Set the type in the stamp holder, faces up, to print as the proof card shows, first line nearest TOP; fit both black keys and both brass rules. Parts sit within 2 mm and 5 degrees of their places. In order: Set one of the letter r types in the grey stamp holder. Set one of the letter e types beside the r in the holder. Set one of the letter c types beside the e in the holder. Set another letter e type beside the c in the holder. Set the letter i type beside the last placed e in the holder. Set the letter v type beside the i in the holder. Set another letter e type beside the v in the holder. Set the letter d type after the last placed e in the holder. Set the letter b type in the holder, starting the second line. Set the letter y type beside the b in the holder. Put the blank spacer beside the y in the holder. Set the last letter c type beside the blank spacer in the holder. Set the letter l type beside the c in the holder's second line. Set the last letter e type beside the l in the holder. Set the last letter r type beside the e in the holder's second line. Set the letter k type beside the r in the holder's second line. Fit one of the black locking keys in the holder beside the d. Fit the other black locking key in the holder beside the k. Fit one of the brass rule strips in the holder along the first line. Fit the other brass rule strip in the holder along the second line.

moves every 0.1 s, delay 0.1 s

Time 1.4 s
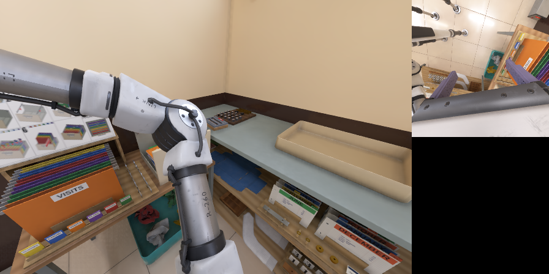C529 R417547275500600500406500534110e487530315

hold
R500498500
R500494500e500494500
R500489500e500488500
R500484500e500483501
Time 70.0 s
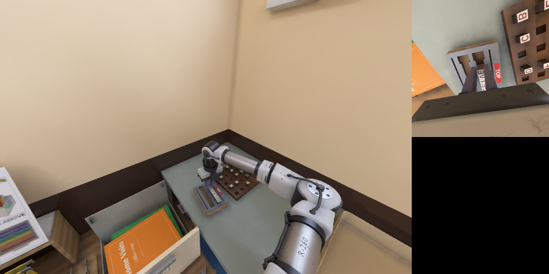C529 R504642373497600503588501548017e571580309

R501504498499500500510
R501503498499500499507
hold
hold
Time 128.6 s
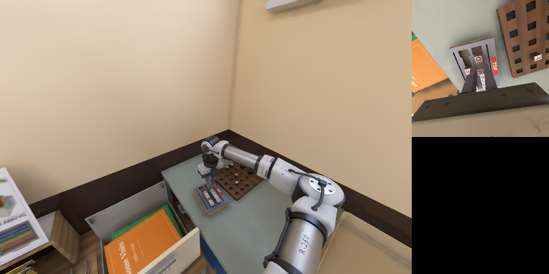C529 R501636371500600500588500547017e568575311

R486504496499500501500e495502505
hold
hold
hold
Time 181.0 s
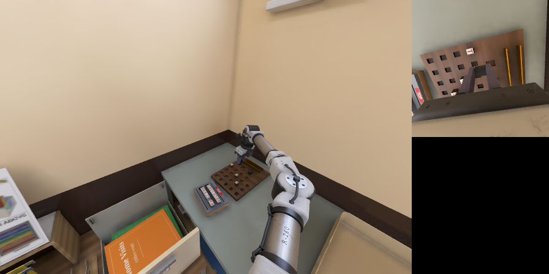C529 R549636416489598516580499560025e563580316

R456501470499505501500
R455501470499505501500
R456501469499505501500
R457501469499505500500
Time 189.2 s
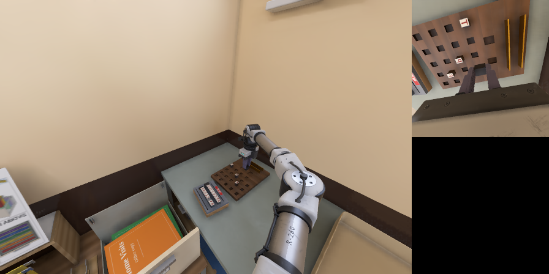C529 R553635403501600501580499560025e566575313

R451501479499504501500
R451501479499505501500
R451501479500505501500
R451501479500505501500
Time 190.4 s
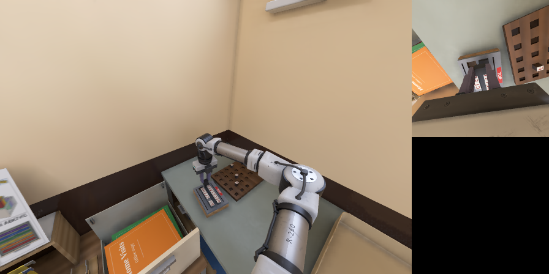C529 R496637377500600500588500548025e562572316

R488503495
hold
hold
hold
R500501500
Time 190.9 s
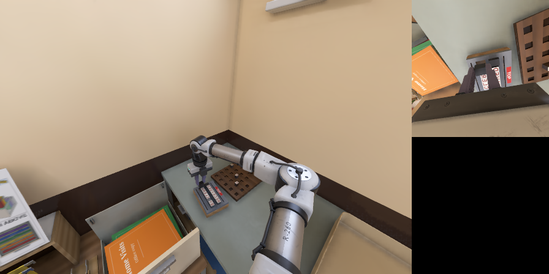C529 R493638376499600499588501548025e561573317

R500503501
R500506501
R500506500500501500500
R500506500
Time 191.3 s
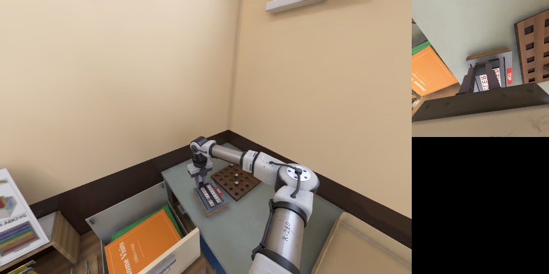C529 R492640376499600499588501547025e561574317

R501505499
R501505499
R500506500
R500506500
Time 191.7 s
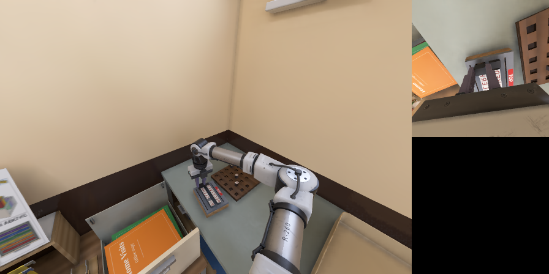C529 R493642376499600499588501547025e561574317

R500505500
R500504500
R500504500500500500510
R500502500500500500506
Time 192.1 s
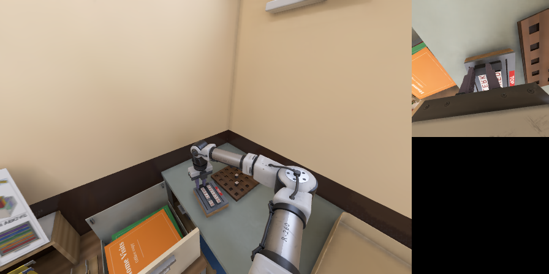C529 R493644376500600499588501547025e561576317

hold
hold
hold
hold
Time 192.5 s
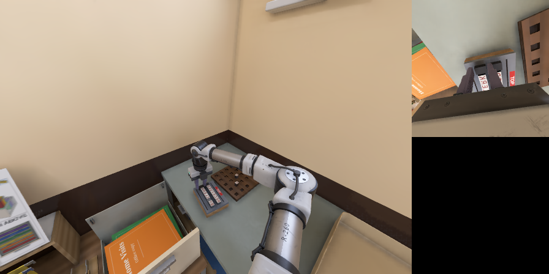C529 R493644376499600499588501547031e561576317

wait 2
R500497500
R501492501
R508485504
R518482509500500500489
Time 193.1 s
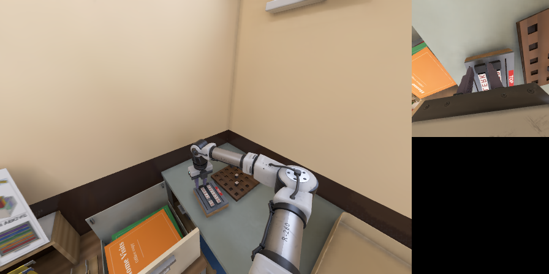C529 R494641377499600499588501547031e562574316

R532487517501499500500
R543496524501498499500
R548501527502498498500
R549503527503497498500
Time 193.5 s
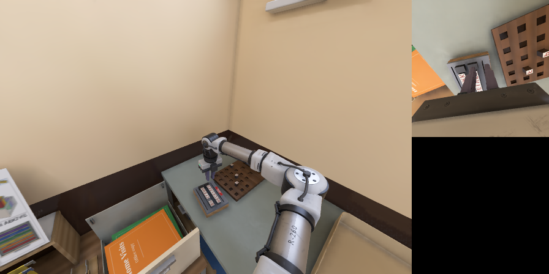C529 R510638386501600501587499549020e565573313

R549502527504496498500
R549502528505495498500
R549502528506495497500
R549503528506495497500
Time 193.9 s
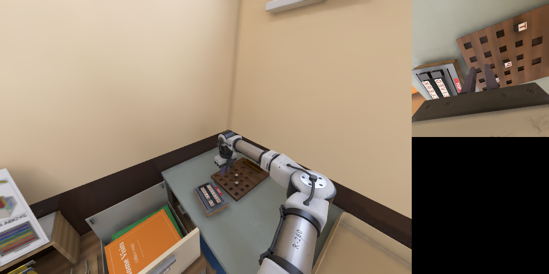C529 R528639396502600507584494554020e568574312

R549502528505495497500
R549502528505495498500
R548503527504496498500
R547503527504497498500
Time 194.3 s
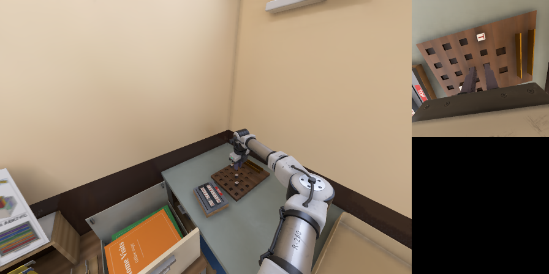C529 R549640408505599514580488559020e568577312

R544505525
R539507522
R530509518
R521509513
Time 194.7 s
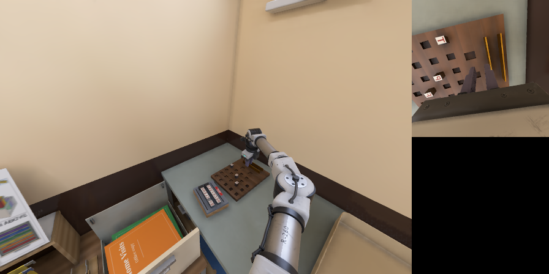C529 R567642418506598517579485560020e562581317

R510506507
hold
hold
hold
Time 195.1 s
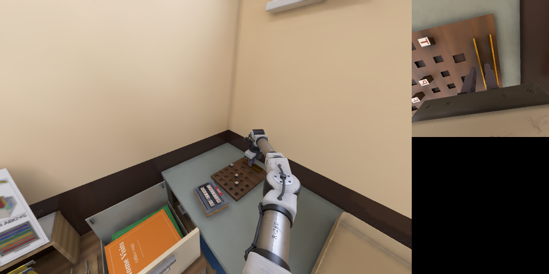C529 R571644421506598517579485560020e556583321

R500505501503499506500
R500510501505498510500
R501513500504499508500
R500511500
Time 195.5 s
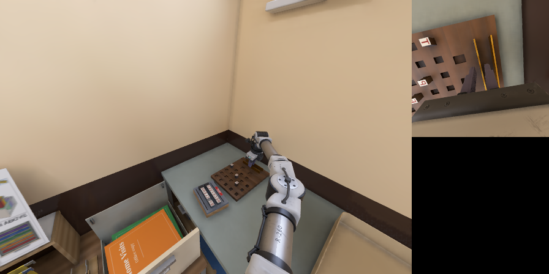C529 R571648421496598522579490561020e559586319

R500507501
R500504500
R500502500
R500501500
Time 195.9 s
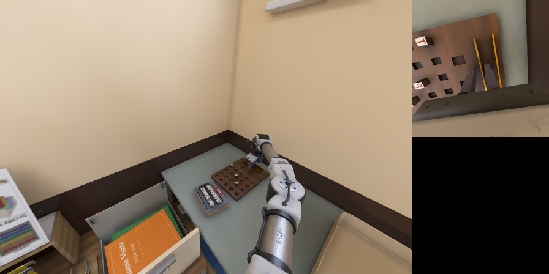C529 R571650421496597522579490561020e559587319

R500500500500500500480
hold
R500500500
hold
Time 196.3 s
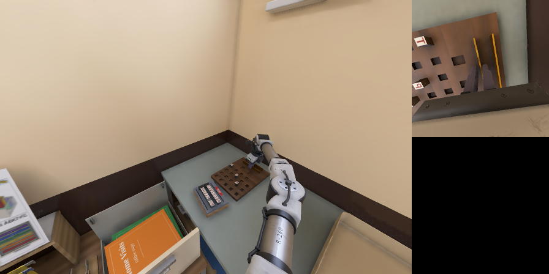C529 R571650421496597522579490561003e559587319

hold
hold
R500493500
R499485500
R497474498
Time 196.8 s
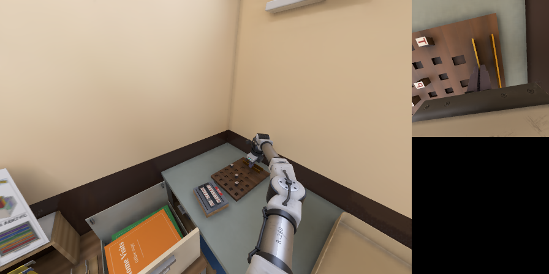C529 R571647421496597522579490561003e559586319

R493468493
R482472483500501501500
R469482473499502501500
R460492465498503502500
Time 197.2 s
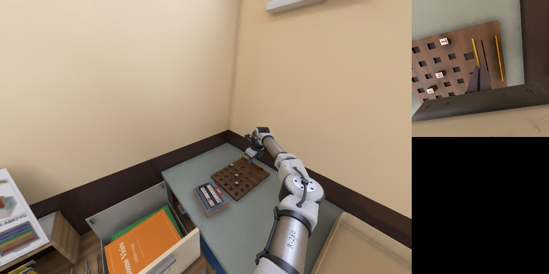C529 R563636415496597522580490560002e569579311

R457498463498504503500
R456501462498504503500
R456501462497505503500
R456501462497505504500e512500485
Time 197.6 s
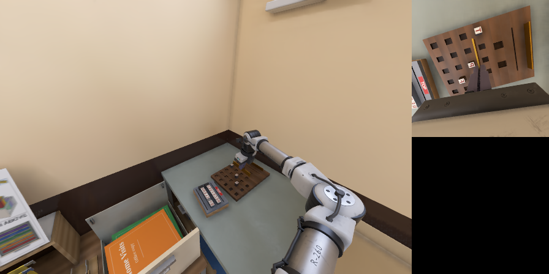C529 R548636401494598520583493556002e576577303

R455501462497505504500e510499486
R455501463498505504500e507498490
R456501463498505503500
R459502465
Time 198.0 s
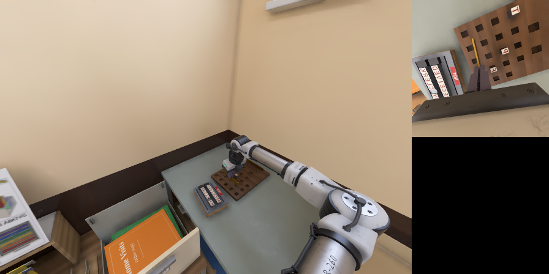C529 R527636382491598517587499549002e582575296

R463503468499501501500
R470504475
R477505481
R487503489
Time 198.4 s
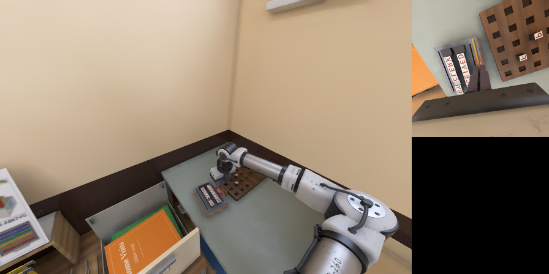C529 R514638371491598517588500548002e582574295

hold
hold
hold
hold
R500502501
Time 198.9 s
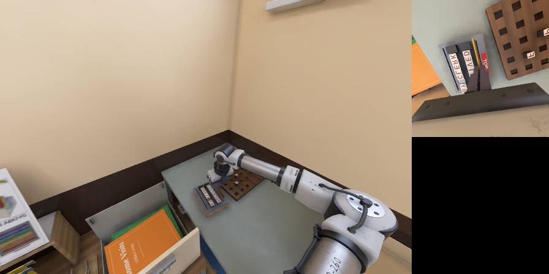C529 R513638370490598517588501548002e582574295

R500505501
R500506501
R500505501
R500505500
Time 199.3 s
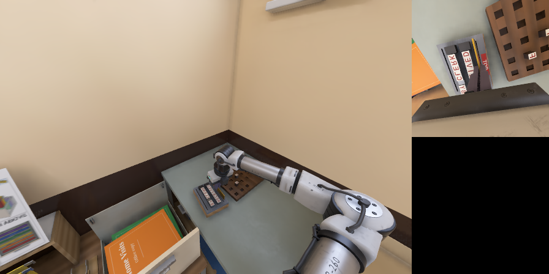C529 R513639370490598516588501548002e582575295

R500506500
R500506500
R500506500
R500506500
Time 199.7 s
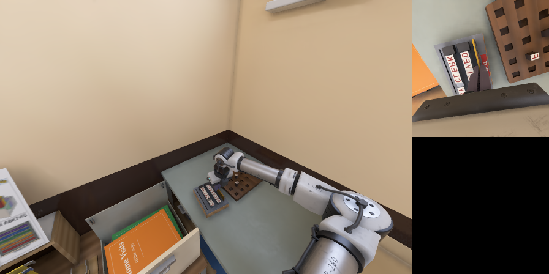C529 R513642371490598517588501548002e582576296

R500505500
R500507500
R500506500
R500505500500500501510
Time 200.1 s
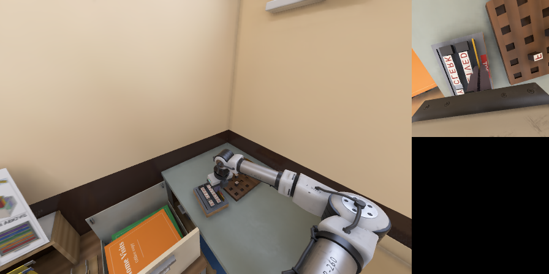C529 R513645370490598516588501548003e582577296

hold
hold
hold
R500501500
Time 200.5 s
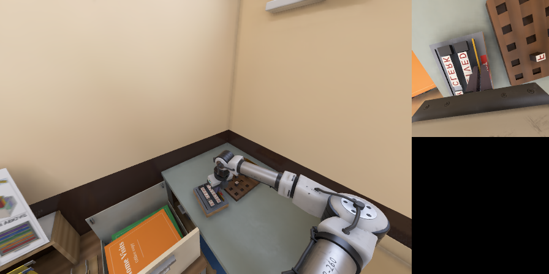C529 R513646370490598516588501548013e582578296

hold
hold
hold
R500492500
R501485501
